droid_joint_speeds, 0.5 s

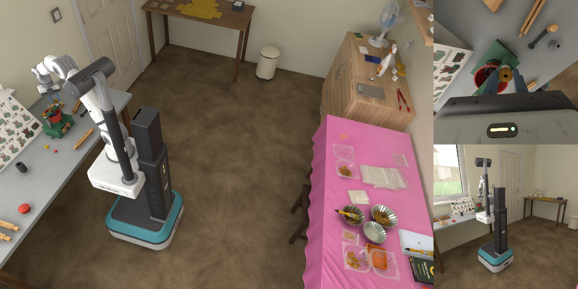R joints 20 34 90 0 56 -156, 607 -198 204, -1 0 -100, -68 -73 1, 29. Torso joints 486. Base. Camera -667 831 1441, 12 -63 -77, -96 -27 7

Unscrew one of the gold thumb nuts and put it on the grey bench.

[0.15, -0.26, 0.31, 0.01, -0.05, 1.39, 1.00, 0.000, 0.000, 0.000, 0.000]
